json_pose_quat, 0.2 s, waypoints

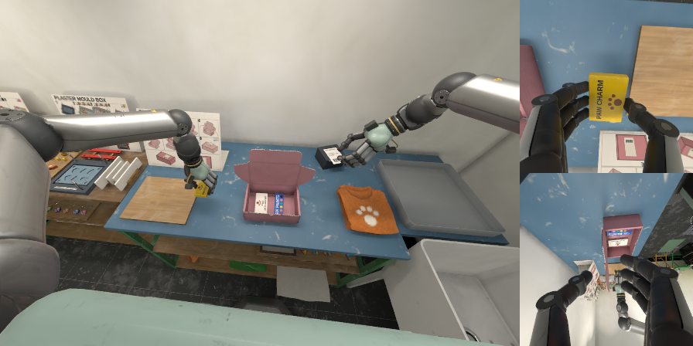R 619 -239 1116, 0 64 -77, -100 -1 -1, 42, tips 0 -30 145, 23 29 146, 0 29 146, -23 29 147. L 545 291 944, 0 1 -100, 3 100 1, 46, tips 0 33 144, 23 -31 146, 0 -31 146, -23 -31 146. Base. Head 6 49. Camera 134 9 1541, 65 7 -76, 10 -99 0
{"right": {"position": [0.619, -0.239, 1.116], "rotation": [0.244, -0.669, 0.660, 0.239], "gripper": 0.042, "thumb": [0.000, -0.030, 0.145], "index": [0.023, 0.029, 0.146], "middle": [0.000, 0.029, 0.146], "ring": [-0.023, 0.029, 0.147]}, "left": {"position": [0.545, 0.291, 0.944], "rotation": [0.001, 0.015, 1.000, 0.005], "gripper": 0.046, "thumb": [0.000, 0.033, 0.144], "index": [0.023, -0.031, 0.146], "middle": [0.000, -0.031, 0.146], "ring": [-0.023, -0.031, 0.146]}, "base": [0.000, 0.000, 0.000], "head": [0.104, 0.854]}

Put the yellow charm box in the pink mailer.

{"right": {"position": [0.619, -0.240, 1.115], "rotation": [0.245, -0.669, 0.660, 0.239], "middle": [0.000, 0.029, 0.147]}, "left": {"position": [0.549, 0.226, 0.947], "rotation": [0.001, 0.005, 1.000, 0.000], "gripper": 0.031, "thumb": [0.000, 0.016, 0.140], "index": [0.023, -0.022, 0.144], "middle": [0.000, -0.021, 0.144], "ring": [-0.023, -0.021, 0.144]}, "head": [0.107, 0.854]}
